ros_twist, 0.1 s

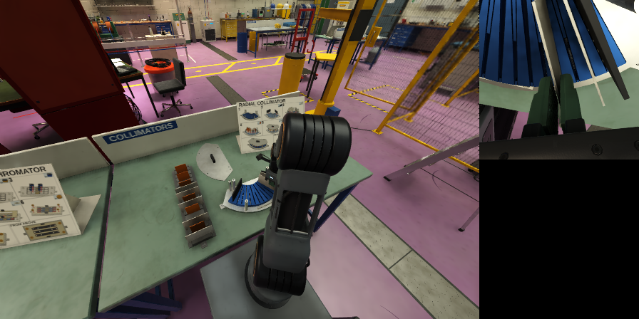R 341 -210 79, 0 0 -100, 45 -89 0, 7. Base. Camera 13 130 674, 63 -32 -71, -45 -89 0

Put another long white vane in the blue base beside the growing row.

twist: {linear: {x: 0.011, y: 0.011, z: 0.097}, angular: {x: 0.00, y: 0.00, z: 0.05}}
gripper: {position: 0.009}
cmd_vel: {linear: {x: 0.000, y: 0.000}, angular: {z: 0.00}}
